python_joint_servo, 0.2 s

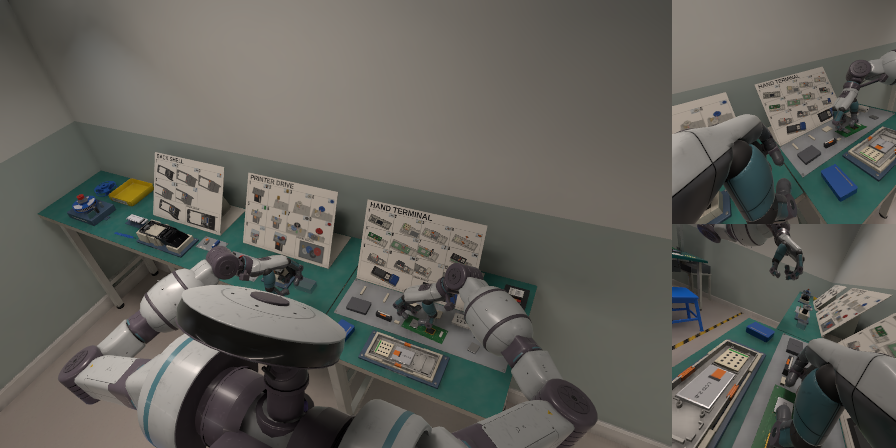R joints 80 31 -68 84 99 -66 -45, 686 10 33, -20 10 -97, 5 99 9, 18, tips 24 31 133, 25 86 135, 9 54 93. L joints 6 64 17 124 81 -54 13, 556 365 176, 3 -40 -92, -96 25 -14, 12, tips 24 -35 133, 26 -80 135, 9 -54 93. Torso joints 474. Base. Camera -170 -356 1259, 63 44 -64, 47 -87 -13
right.servo_j([1.389, 0.546, -1.178, 1.470, 1.730, -1.148, -0.780])
right.gripper.move(0.018)
right.move_thumb(0.024, 0.031, 0.133)
right.move_index(0.025, 0.086, 0.135)
right.move_middle(0.009, 0.054, 0.093)
left.servo_j([0.107, 1.110, 0.304, 2.170, 1.411, -0.950, 0.223])
left.gripper.move(0.012)
left.move_thumb(0.024, -0.035, 0.133)
left.move_index(0.026, -0.080, 0.135)
left.move_middle(0.009, -0.054, 0.093)
torso.move(0.474)
base.move(0.000, 0.000, 0.000)

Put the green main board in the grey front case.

right.servo_j([1.390, 0.541, -1.183, 1.462, 1.725, -1.154, -0.783])
right.move_index(0.025, 0.085, 0.135)
left.servo_j([0.107, 1.109, 0.305, 2.170, 1.412, -0.950, 0.221])
left.gripper.move(0.009)
left.move_thumb(0.024, -0.037, 0.133)
left.move_index(0.026, -0.079, 0.135)
left.move_middle(0.009, -0.054, 0.091)
